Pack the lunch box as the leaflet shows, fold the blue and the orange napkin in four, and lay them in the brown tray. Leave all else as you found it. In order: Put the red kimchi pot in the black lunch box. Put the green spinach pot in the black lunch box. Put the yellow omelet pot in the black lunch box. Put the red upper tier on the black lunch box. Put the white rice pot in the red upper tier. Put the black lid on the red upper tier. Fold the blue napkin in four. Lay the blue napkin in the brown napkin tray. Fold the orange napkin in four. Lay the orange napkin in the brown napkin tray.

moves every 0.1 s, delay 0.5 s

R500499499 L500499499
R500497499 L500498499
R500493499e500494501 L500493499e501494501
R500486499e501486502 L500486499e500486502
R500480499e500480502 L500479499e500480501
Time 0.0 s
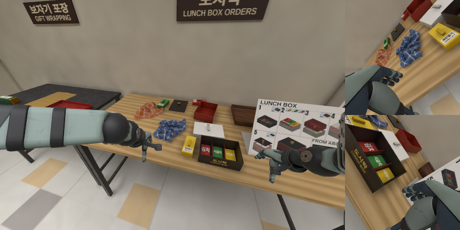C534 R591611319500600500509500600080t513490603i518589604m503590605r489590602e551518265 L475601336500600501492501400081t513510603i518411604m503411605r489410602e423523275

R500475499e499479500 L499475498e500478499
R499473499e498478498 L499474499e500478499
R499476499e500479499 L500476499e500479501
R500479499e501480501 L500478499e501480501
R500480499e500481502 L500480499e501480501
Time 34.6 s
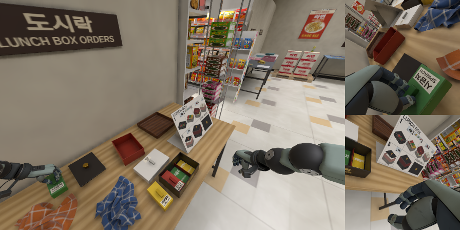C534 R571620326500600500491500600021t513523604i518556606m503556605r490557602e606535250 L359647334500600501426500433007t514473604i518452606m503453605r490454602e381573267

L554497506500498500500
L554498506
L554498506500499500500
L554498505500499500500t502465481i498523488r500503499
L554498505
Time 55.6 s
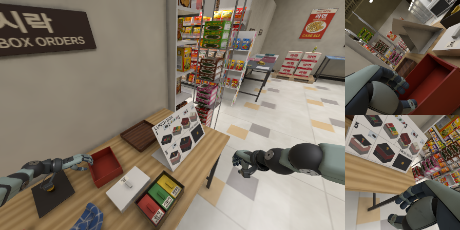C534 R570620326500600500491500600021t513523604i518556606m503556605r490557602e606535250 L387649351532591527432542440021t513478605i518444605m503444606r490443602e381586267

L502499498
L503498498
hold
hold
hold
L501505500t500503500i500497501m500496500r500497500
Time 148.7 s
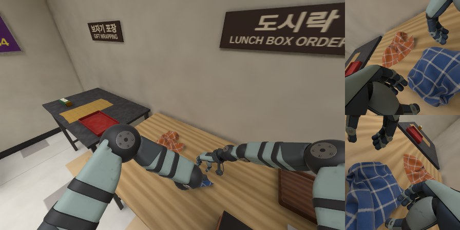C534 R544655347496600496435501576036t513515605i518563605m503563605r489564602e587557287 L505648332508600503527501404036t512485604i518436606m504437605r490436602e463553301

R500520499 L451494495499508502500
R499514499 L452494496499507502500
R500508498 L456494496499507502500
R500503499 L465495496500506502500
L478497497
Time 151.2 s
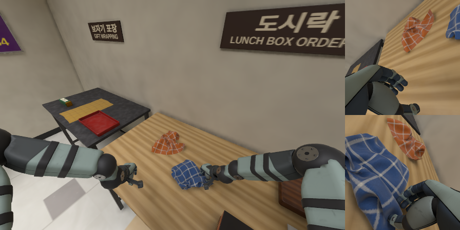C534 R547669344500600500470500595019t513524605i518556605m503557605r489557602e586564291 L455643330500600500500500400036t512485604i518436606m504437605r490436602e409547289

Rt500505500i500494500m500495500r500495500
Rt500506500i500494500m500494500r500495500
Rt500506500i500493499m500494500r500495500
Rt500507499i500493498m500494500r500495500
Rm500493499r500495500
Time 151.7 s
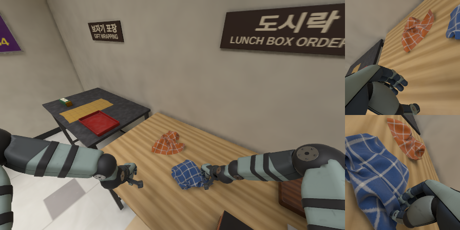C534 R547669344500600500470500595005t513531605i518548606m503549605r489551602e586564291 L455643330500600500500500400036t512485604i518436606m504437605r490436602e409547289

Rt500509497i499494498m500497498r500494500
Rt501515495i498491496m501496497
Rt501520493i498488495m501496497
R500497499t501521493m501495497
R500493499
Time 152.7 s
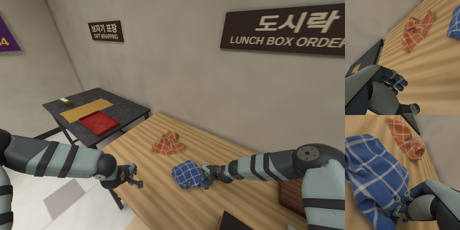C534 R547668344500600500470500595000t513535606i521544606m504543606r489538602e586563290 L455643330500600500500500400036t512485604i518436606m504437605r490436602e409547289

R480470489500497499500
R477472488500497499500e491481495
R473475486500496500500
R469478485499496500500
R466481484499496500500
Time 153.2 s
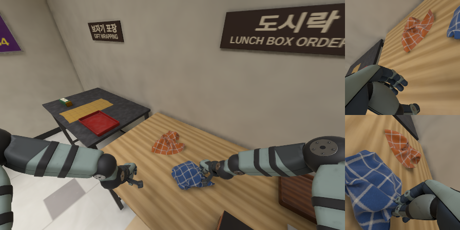C534 R541655341500600501468499595000t513536606i521544606m504544606r489538602e584553287 L455643330500600500500500400036t512485604i518436606m504437605r490436602e409547289

R465484483500496500500
R465489483500496500500
R464497483500495500500
R465506484500495500500
R465513484500496500500
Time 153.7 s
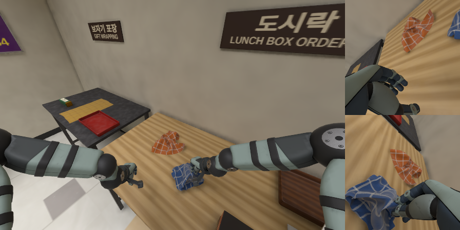C534 R525642334501600500461500592000t513536606i521544606m504544606r489538602e576543285 L455643330500600500500500400036t512485604i518436606m504437605r490436602e409547289

R465516484500496500500
R467518484500495501500
R471520485500496501500
R475522486500496501500
R479523488500496500500
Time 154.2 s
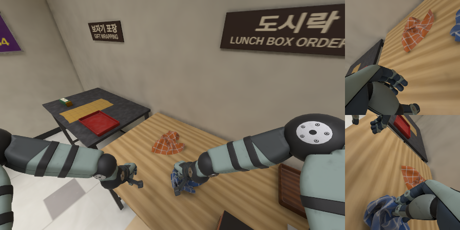C534 R506643326501600500454500589000t513536606i521544606m504544606r489538602e561542289 L455643330500600500500500400036t512485604i518436606m504437605r490436602e409547289

R484521490500497500500
R488516493
R493509495501499500500
R497503497
hold
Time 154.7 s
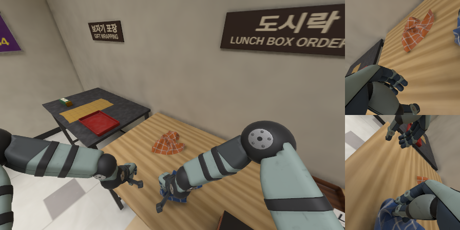C534 R491654320500600500447500585000t513536606i521544606m504544606r489538602e546551294 L455643330500600500500500400036t512485604i518436606m504437605r490436602e409547289

hold
hold
hold
R502500499
Re505504502
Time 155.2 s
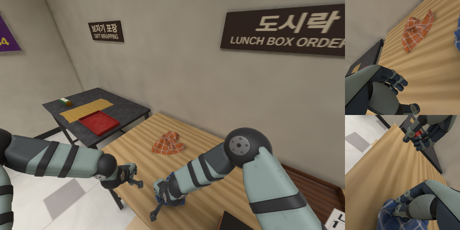C534 R487659318501600501445500584000t513536606i521544606m504544606r489538602e542555295 L455643330500600500500500400036t512485604i518436606m504437605r490436602e409547289

hold
hold
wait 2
R499503498500499500500
R496508497
R493513496499499501500
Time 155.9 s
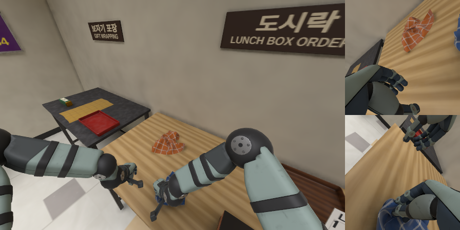C534 R487659318501600501445500584000t513536606i521544606m504544606r489538602e543555295 L455642330500600500500500400036t512485604i518436606m504437605r490436602e409547289

R492515495499498501500
R492515495
R493513495500499500500
R495510496e496514503
R497507497e501511503
R499503498e501507502
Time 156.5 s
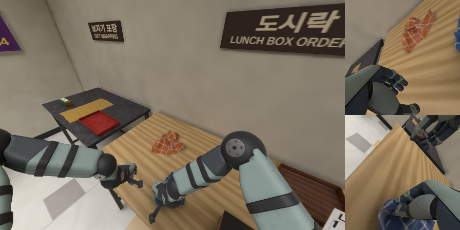C534 R484664317500600500443500582000t513536606i521544606m504544606r489538602e540560296 L455642330500600500500500400036t512485604i518436606m504437605r490436602e409547289

hold
hold
hold
Rt501515494i496490496m500496497r500502500
Rt500501498i497500499m500506499r500507500
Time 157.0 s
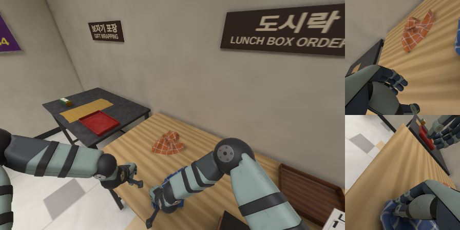C534 R481669315500600499442501582000t513536606i521544606m504544606r489538602e538566297 L455643330500600500500500400036t512485604i518436606m504437605r490436602e409547289

Rt500485500i499515501m500516500r498521501
Rt501480499i499519500m500519500r499522501
Rt501480499i499517499m500514500r500516500
Rt500489499r501509499
Rr501504499
Rm500501500
hold
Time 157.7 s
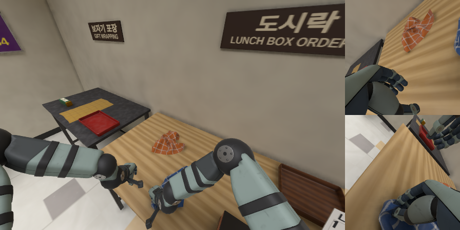C534 R481669315500600499443501582017t512526605i519555607m503557606r488555603e539566297 L455643330500600500500500400036t512485604i518436606m504437605r490436602e409547289

hold
R501497499
R501491499
R501483499
R501476499
R504474499
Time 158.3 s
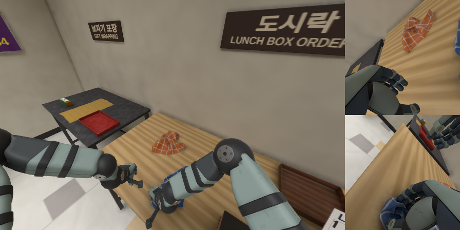C534 R481669315500600499443501582036t512515604i518564605m503563605r489564602e539566297 L455643330500600500500500400036t512485604i518436606m504437605r490436602e409547289

R507473501
R516475505500502500500
R528479509500503500500
R537482512501503500500
R543484514501504500500 L502499499
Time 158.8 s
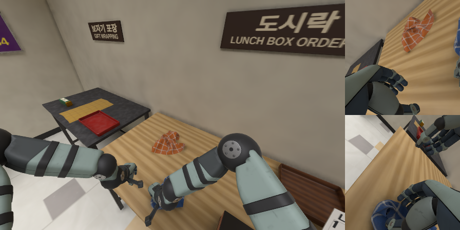C534 R482660315500600500443500582036t512515604i518564605m503563605r489564602e541558296 L455643330500600500500500400036t512485604i518436606m504437605r490436602e409547289

R545486515500504500500e545492494 L504500497
R546489515500503500500e547496493 L509501495500501500500
R547493515 L515502493
R547496515 L521503491500501500500e520501513
R548498515 L525505490500502500500
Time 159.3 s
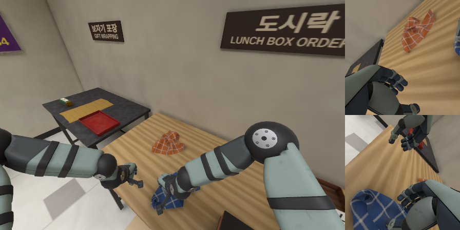C534 R497649321500600501447500585036t512515604i518564605m503564605r489564602e555548292 L455643330500600500500500400036t512485604i518436606m504437605r490436602e409547289

R548497516 L527505489500502500500
R544497514 L527505489500502500500
R538498512 L526505489
R528499509 L522504490500501500500
R516499504 L517503492500501500500
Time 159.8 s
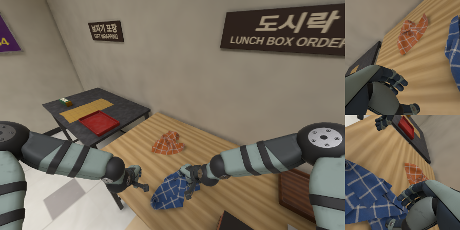C534 R522646329500600500449500586036t512515604i518564605m503563605r489564602e579547286 L463644326500600500498500400036t512485604i518436606m504437605r490436602e418547294

R507499501 L510502495
L503501497
L500500498
hold
hold
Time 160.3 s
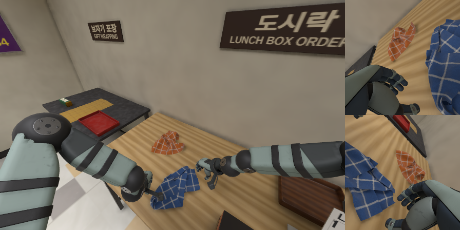C534 R539645334500600500449500586036t512515604i518564605m503563605r489564602e591548280 L476647321500600500496500400036t512485604i518436606m504437605r490436602e434546299

hold
R499499499
R498499499 L499499500
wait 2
L500500499
hold
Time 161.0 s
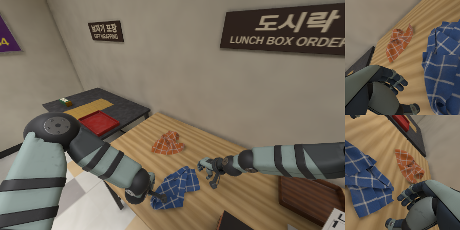C534 R540645335500600500449500586036t512515604i518564605m503564605r489564602e592548280 L477647321500600500495500400036t512485604i518436606m504437605r490436602e437547300

R499501500t500502500i500499500m500498500r500498500 L501500498500501500500t500498500i500502500m500502500r500501500
R497505507500502500500m500499500r500497500 L509502496500502500500t500496500i500503500m500501500r500502500
R495511516500503500500t501506500i500497500m500498500 L519505493500502500500t501491499i500505499m500502499
R493517527500504500500t500501500i500499500r500499500 L531509490500504500500t500499500i500501500m500501500
R492521532501505500500t500501500 L541512487501505500500e544513508
R493519528501505500500t500506499i500496500m500497500 L544513486501505500500
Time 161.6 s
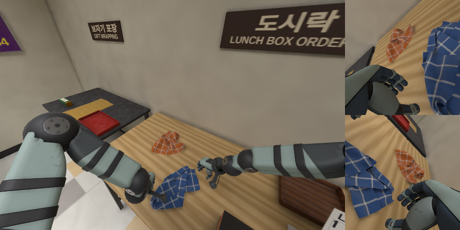C534 R540645335500600500449500586036t512515604i518564605m503563605r489564602e591548280 L477647321500600500495500400036t512485604i518436606m504437605r490436602e436547300

R494513519500504500500t500501500i500499500m500499500 L543512486500505500500
R496506509t500505499i500497499m500498499 L535509487500505500500
R498501502t500497501i500501500m500501500 L525506489
R499499499501500500500 L513503494500502499500
hold
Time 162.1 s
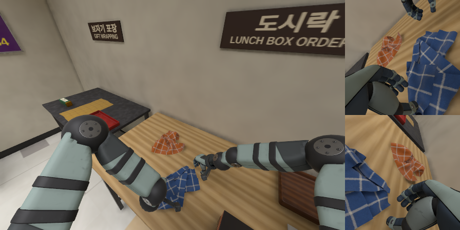C534 R536655348500600500456500590029t513519604i518561605m503561605r489561602e583557289 L494653315500600500488500401031t513482604i518439605m504439605r490438602e456552302

Rt500498500
L498500499
R499501500 L500501499
R497508503 L504507500501499500500
R494517506 L508515501
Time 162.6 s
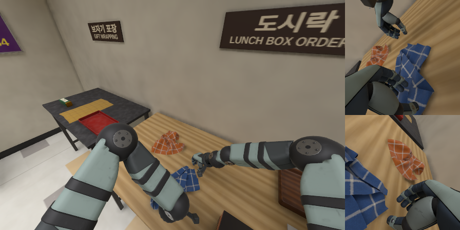C534 R536656351500600500458500591029t513519605i518560605m503561605r489561602e580559291 L506656312500600500482500402031t513483604i518439605m504439605r490438602e467555301

R494525508 L509522502
R494529507 L508526502
R496525504 L505524501
R498518500500500500500e497519504 L502518499e504519503
R499512498 L499512498e498516504
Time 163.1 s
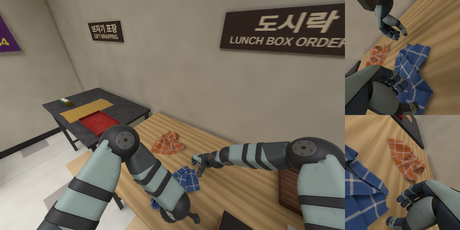C534 R535660353500600500458500591030t513518604i518561605m503561605r489561602e579562293 L508660312500600500483501401031t513483604i518439605m504439605r490438602e470559302

R499508499 L499508498e496513504
Le496508503
hold
Rt501501500 L499502500m500499500
hold
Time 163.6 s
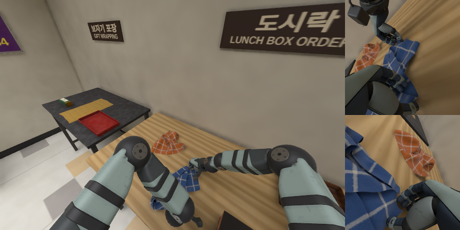C534 R533672355500600500458500591030t513518604i518561605m503561605r489561602e576572296 L510671313500600500483501401031t513483604i518439605m504439605r490438602e474569303

Rt501502500i500499500m500498500r500498500 Lt500499500i500501500m500501500r500501500
Rt501505500i500496500m500495500r500495500 Lt500496500i500505500m500505500r500505500
hold
Ri500496500m500495500r500495500 Lt500496500m500505500r500504500
Rt501500500i500496500m500495500r500495500 Lt500496500i500505500m500505500r500504500
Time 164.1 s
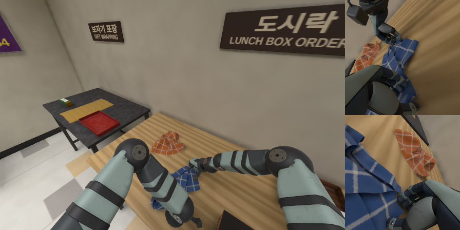C534 R533672356500600500458500591031t512517604i518560605m503560605r489561602e575572297 L511671314501600501483501401031t513483604i518440605m504439605r490438602e473571304

Rt500499500i500496500m500495500r500495500 Li500505500m500505500r500504500
Ri500496500m500495500r500495500 Lt500496500i500505500m500505500r500504500
R500504498i500496500m500495500r500495500 L499502498499500501500t500496500i500505500m500505500r500504500
Ri500495500m500495500r500495500 Lt500496500i500505500m500505500r500504500
Ri500495500m500495500r500495500 Lt500496500i500505500m500505500r500504500
Ri500495500m500495500r500495500 Lt500496500i500505500m500505500r500504500
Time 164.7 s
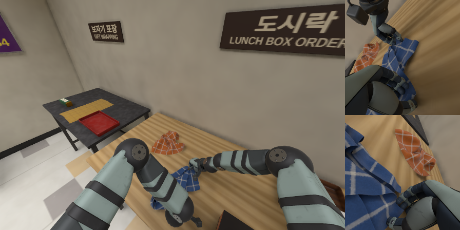C534 R533672356500600500458500591023t512517604i518554605m504552605r489553602e575572297 L511671314501600501483502401019t513477604i518445605m504447605r490445602e473570304

Ri500495500m500495500r500495500 Lt500496500i500506500m500505500r500504500
Ri500494500m500495500r500495500 Lt500495500i500506500m500505500r500505500
Ri500494500m500495500r500495500 L499503497t500495500i500507499m500505500r500505500
Ri500493498r500495500 Lt500494500i500508498m500506500r500505500
Rt501506500i500496499m500499500 Lt500493499i500503499r500505500
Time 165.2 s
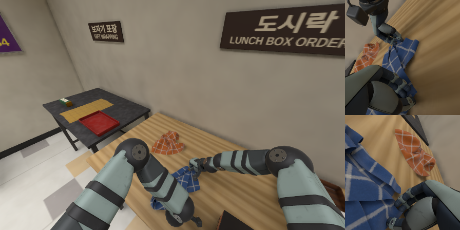C534 R533672356500600500458500591017t512517604i518548605m504545605r489546602e575572297 L511671314500600501483501401007t513472604i518451606m504454605r490451602e473570304

Rt501512499i500496499m500498499 Lt500494498i500504499m500502499r500505500
Rt502518497i499495498m500496498 Lt501488496i499507498m500503498
Rt502519496i499493497m500495498 Lt501483494i499510496m500505497
Ri499494497 Lt502481493i499510496
R500503499t501513496 L499502499t501484494
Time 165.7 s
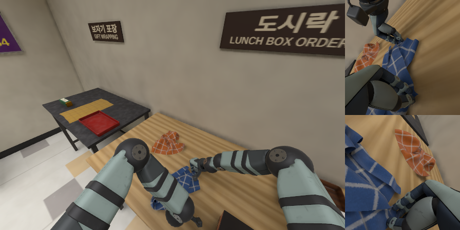C534 R533672356500600500458500591008t512517604i517538604m504539605r489539602e575572297 L511671314500600501483501401000t513470606i518457606m504460606r490458602e473570304

R500500499t501513496i499494497 L499498499
R500495499i500493497 L499493499m501506498
R500486499 L498485498t501485494
R500476497 L497477498i497509496
R501468495500501500500 L495471497
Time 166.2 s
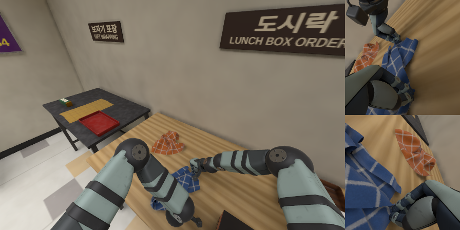C534 R533672356500600500458500591000t513526604i517537604m503537605r489538602e575572297 L511671314500600501483501401000t513466605i519460605m503460605r490461602e473570304

R501464494t501512496 L494467497
R501463495500501500500 L493465497500501500500
R501462495 L493464498
R501461494500502499500e507476488 L492464498500501500500e477473494
R501460492e507476486 L491462497e474474494
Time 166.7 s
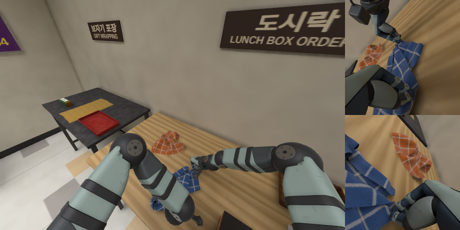C534 R533663354500600500458500591000t513527604i516537603m503536604r489538602e577565294 L509662313500600501483501401000t512464604i517459605m502461606r490461602e471562302

R501459489500502500500 L488460497500501500500e472472490
R501457486500503500500 L486458498500502500500
R502456484500504500500 L485457498
R501456483500504500500 L484456498500502500500
R501456483499504500500 L484456498500502500500
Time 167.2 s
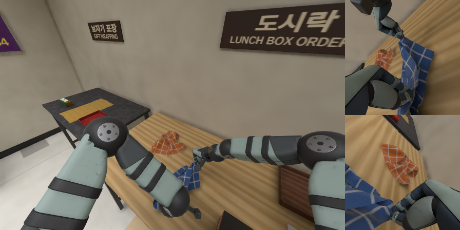C534 R534643351500600500461500592000t513527604i516536603m503536604r489538602e581550287 L505643312500600501482501402000t512464604i516458605m502461606r490461602e461547299

R501457483499503499500 L484457499500502500500
R501458481500503499500 L484458500499502500500e460488480
R500459478500504500500 L484459500499502500500e462493481
R498462474500505500500 L483462501500503500500
R496465470500506500500 L482464503500503500500
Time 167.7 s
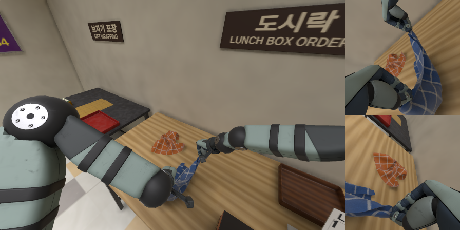C534 R536619344500600500467500594000t513527604i516536603m503536604r489538602e584535275 L498619312500600501478501402000t512464604i516458605m502461606r490461602e442531289

R495468467499506500500 L481466504500503500500
R495469465499506500500e503489475 L481467504500503500500
R495469466500506500500e509497482 L482468504500503500500
R496471468500506500500e510501489 L484469504500503500500
R497476474499505499500e507501494 L487475504500503501500
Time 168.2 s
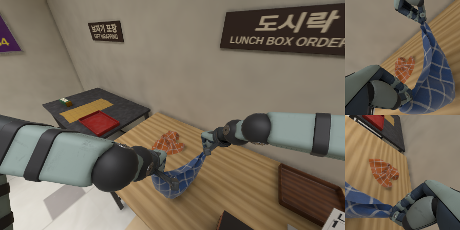C534 R535598331500600501475499597000t513527604i516536603m503536604r489538602e585523259 L489598313500600500474500404000t512464604i516458605m502461606r490461602e421526278

R498483480499503500500e504501497 L490482503
R499491489500502500500e502501499 L495491501500501500500
hold
L500499499
hold
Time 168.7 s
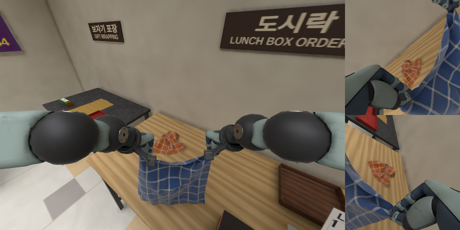C534 R533583315500600500486500599000t513527604i516536603m503536604r489538602e589521250 L480582316500600500468500405000t512464604i516458605m502461606r490461602e410527270

hold
B499503497
B497510492
B494520484
B491529476
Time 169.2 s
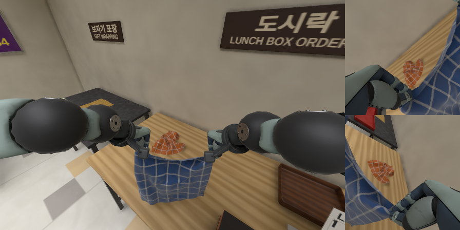C534 R532581312500600500487500599000t513527604i516536603m503536604r489538602e590521249 L478579316500600500467500406000t512464604i516458605m502461606r490461602e409527268

B489538469
B487546463
B485552458
B484557453
B483562450
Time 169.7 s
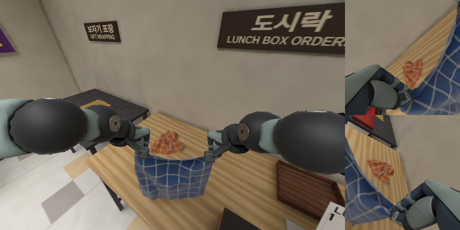C534 R532581312499600500487500599000t513527604i516536603m503536604r489538602e588521249 L478579316500600500467500406000t512464604i516458605m502461606r490461602e407527268

B483564447
B482566446
B482566447
B483565448
B484561450
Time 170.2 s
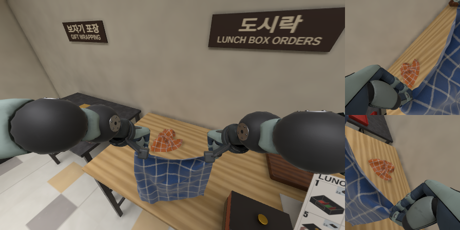C534 R532581312500600500487500599000t512527604i516536603m503536604r489538602e589521249 L478579316500600500467500406000t512464604i516458605m502461606r490461602e408527269

B484557453
B485551458
B487544463
B490537470
B492529477
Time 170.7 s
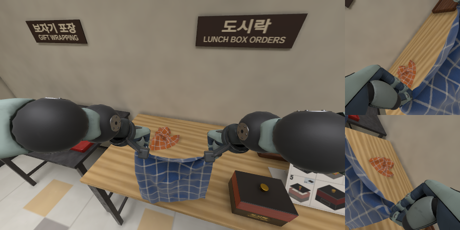C534 R532581313500600500487500599000t512527604i516536603m503535604r489538602e590521250 L478579316500600500467500406000t512464604i516458605m502461606r490461602e409527269

R502500500 B494519484
B497509492
hold
hold
hold
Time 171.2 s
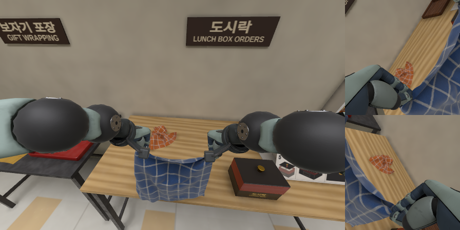C534 R533581313500600500487500599000t512527604i516536603m503535604r489538602e591521250 L479579316500600500467500406000t512464604i516458605m502461606r490461602e410527269

hold
hold
hold
hold
hold
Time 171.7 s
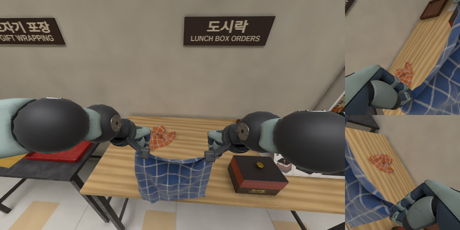C534 R532581312500600500487500599000t512527604i516536603m503535604r489538602e589521249 L478579316500600500467500406000t512464604i516458605m502461606r490461602e408527268

hold
R500509498e503505509 L500509498
R500521497e506510516 L499520497
R501533498e505512519 L499533498
R501541498e502512520 L499542498
